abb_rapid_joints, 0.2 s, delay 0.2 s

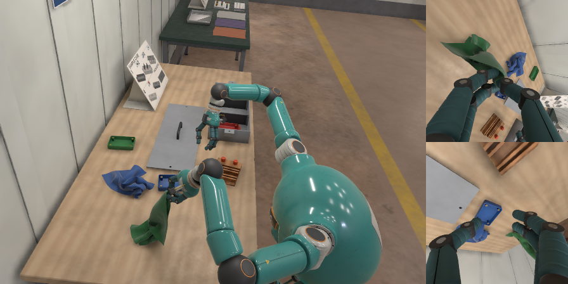R joints 143 107 -89 113 123 -82 -94, 458 -298 183, 18 36 -91, -68 72 15, 51, tips 0 -34 145, 12 33 147, -12 33 146. L joints 132 72 -64 114 -89 77 32, 543 79 239, 53 -33 -78, 52 -60 61, 0, tips 0 2 145, 12 -5 147, -12 2 145. Torso joints 336. Base. Camera 421 941 1087, 0 -81 -58, -99 -6 8
T_ROB_R: MoveAbsJ [142.7,107.3,-89.3,112.8,122.8,-81.9,-94.1], vmax, fine, tool0;
T_ROB_R: g_MoveTo 50.7;
T_ROB_R: Set_thumb [0.0,-34.4,145.3];
T_ROB_R: Set_index [11.5,33.4,146.6];
T_ROB_R: Set_middle [-11.5,33.4,146.4];
T_ROB_L: MoveAbsJ [132.0,72.3,-63.7,114.3,-89.4,76.9,31.7], vmax, fine, tool0;
T_ROB_L: g_MoveTo 0.0;
T_ROB_L: Set_thumb [0.0,2.3,145.0];
T_ROB_L: Set_index [11.5,-5.0,147.5];
T_ROB_L: Set_middle [-11.5,2.0,144.5];
Set_torso [336.4];
Set_base [0.0,0.0,0.0];

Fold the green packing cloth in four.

T_ROB_R: MoveAbsJ [140.9,108.2,-89.8,112.9,127.5,-76.6,-105.1], vmax, fine, tool0;
T_ROB_R: g_MoveTo 50.6;
T_ROB_R: Set_thumb [0.0,-34.3,145.3];
T_ROB_R: Set_index [11.5,34.0,146.5];
T_ROB_R: Set_middle [-11.5,34.0,146.2];
T_ROB_L: MoveAbsJ [134.1,73.3,-61.7,111.5,-84.1,77.0,42.9], vmax, fine, tool0;
T_ROB_L: Set_thumb [0.0,-25.0,125.9];
T_ROB_L: Set_index [11.5,20.9,133.1];
T_ROB_L: Set_middle [-11.5,19.8,133.3];
Set_base [0.0,-0.2,0.0];
